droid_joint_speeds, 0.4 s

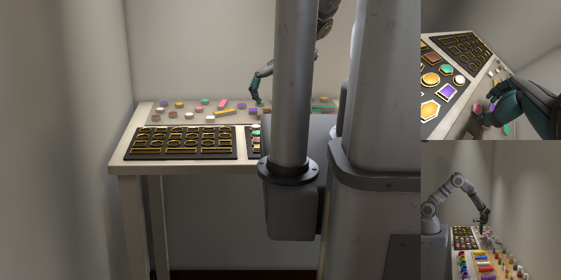R joints 6 35 16 111 47 38 -118, 431 160 60, 0 -1 -100, 8 100 -1, 32, tips 13 17 105, 18 61 106, 3 62 105. Torso joints 501. Base. Camera -618 224 430, 91 7 -42, 7 -100 -2

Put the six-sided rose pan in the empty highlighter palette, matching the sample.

[0.01, 0.03, 0.02, -0.01, 0.01, 0.00, -0.02, 0.60, 0.000, 0.000, 0.000, 0.000, 0.000, 0.000, 0.000, 0.000, 0.000, 0.000, 0.000, 0.000, 0.000]
